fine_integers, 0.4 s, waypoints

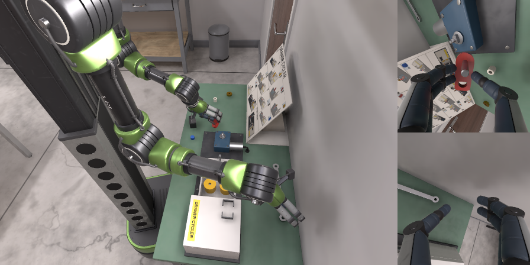R 482 -455 195, 54 -32 -78, 12 -88 45, 48, tips 0 -33 145, 12 32 147, -12 32 147. L 375 48 103, 66 -11 -74, -54 61 -57, 26, tips 0 22 144, 12 -21 146, -12 -21 146. Base. Camera 224 -687 901, 6 64 -76, 98 -18 -8
48217,-45508,19548,26028,3413,7327,4835,0,-3311,14510,1152,3235,14652,-1151,3233,14665,37462,4799,10283,-10387,22571,-5396,2593,0,2185,14427,1151,-2124,14620,-1152,-2113,14613,0,0,0

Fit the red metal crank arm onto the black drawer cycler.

48207,-45517,19543,26029,3415,7323,4856,0,-3336,14514,1152,3255,14652,-1152,3206,14663,37257,1584,10308,-2332,28113,-2994,1123,0,-6,13509,1151,-381,13949,-1152,-274,13954,-11,14,1
